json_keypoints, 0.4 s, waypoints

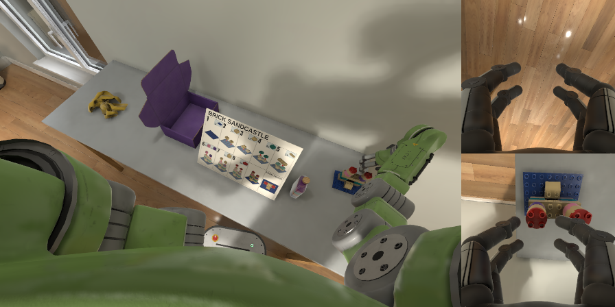R 499 -532 127, 0 0 -100, 16 99 0, 45, tips 19 -31 147, 18 31 147, -18 31 147, -18 -30 147. L 37 505 222, 0 0 -100, -100 0 0, 46, tips 18 31 147, 18 -31 147, -18 -31 147, -18 31 147. Base. Camera 94 10 881, 45 8 -89, 17 -98 0
{"right": {"points": [499.7, -531.2, 247.0, 494.2, -563.9, 127.1, 504.5, -499.3, 126.8], "thumb": [18.7, -30.6, 147.1], "index": [18.4, 30.7, 146.7], "middle": [-18.4, 31.0, 146.9], "ring": [-18.4, -30.3, 146.9]}, "left": {"points": [36.9, 504.5, 341.6, 3.9, 504.6, 221.6, 69.5, 504.5, 221.5], "thumb": [18.4, 30.8, 146.5], "index": [18.4, -30.8, 146.6], "middle": [-18.4, -30.8, 146.6], "ring": [-18.4, 30.9, 146.6]}, "base": [0.0, 0.0, 0.000]}

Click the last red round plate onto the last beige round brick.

{"right": {"points": [481.8, -516.3, 295.0, 475.0, -549.6, 175.3, 486.2, -484.6, 174.8], "thumb": [18.7, -30.5, 147.1], "index": [18.4, 31.1, 147.0], "middle": [-18.4, 31.4, 147.0], "ring": [-18.4, -30.6, 146.9]}, "left": {"points": [37.2, 504.2, 341.6, 4.1, 504.4, 221.7, 70.0, 504.2, 221.6], "thumb": [18.4, 30.5, 146.1], "index": [18.4, -31.1, 146.6], "middle": [-18.4, -31.1, 146.6], "ring": [-18.4, 31.2, 146.6]}, "base": [0.1, -0.1, 0.000]}
